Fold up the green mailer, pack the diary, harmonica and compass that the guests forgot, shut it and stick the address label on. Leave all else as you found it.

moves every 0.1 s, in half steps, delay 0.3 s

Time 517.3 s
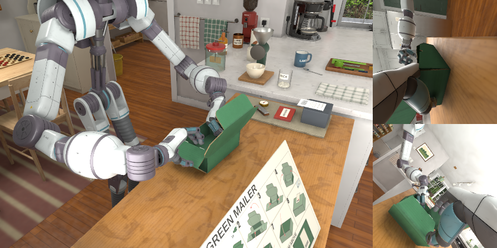C532 R505657453560570539529435570062t521516653i530599654m506599654e370641459 L545675506559559445564507576003t514452650i530428652m506427654e499657661

R524492534476506499500
R523498535470510506500
R524502534468514506500e466484489
R522504531468514506500t500501500
R523506529470514508500
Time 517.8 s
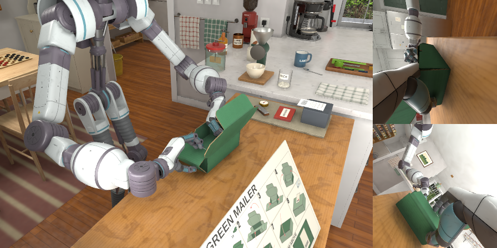C532 R508663457568562539520433571062t521516653i530599654m506599654e371648466 L545675506559559445564507576003t514452650i530428652m506427654e499657661

R521510525474514509500
R515508515485510503500
hold
hold
Rt501502500
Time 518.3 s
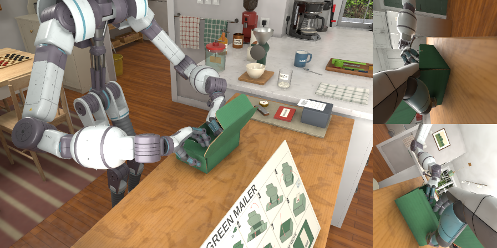C532 R513665464566574510534458584062t521516653i530599654m506599654e364644462 L545675506559559445564507576003t514452650i530428652m506427654e499656661

R502502498500500500500t501501500i500498500m500498500
R502504500494500499500i500495500m500495500
R502506502489502496500i500492500m500492500
R502506500487506495500i500490500m500490500
R500506500485506495500i500501500m500489500
